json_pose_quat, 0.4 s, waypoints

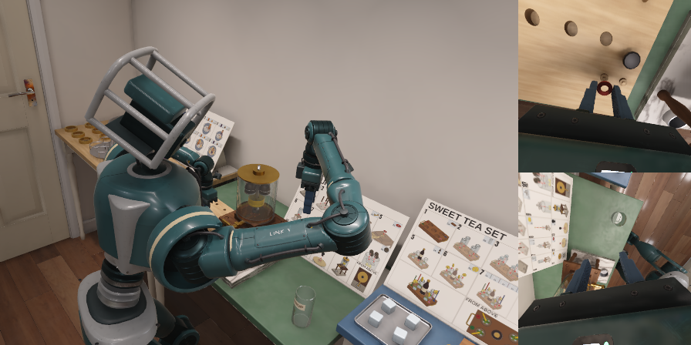R 421 -138 368, 1 0 -100, -74 -67 -1, 52. L 316 330 83, 0 0 -100, 21 -98 0, 27. Base. Camera -192 -808 907, 49 74 -45, 85 -52 7
{"right": {"position": [0.421, -0.138, 0.368], "rotation": [0.003, -0.915, 0.404, -0.003], "gripper": 0.052}, "left": {"position": [0.316, 0.330, 0.083], "rotation": [0.001, 0.994, 0.107, 0.001], "gripper": 0.027}, "base": [0.000, 0.000, 0.000]}

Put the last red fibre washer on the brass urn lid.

{"left": {"position": [0.324, 0.315, 0.227], "rotation": [0.001, 0.994, 0.106, 0.000], "gripper": 0.024}}
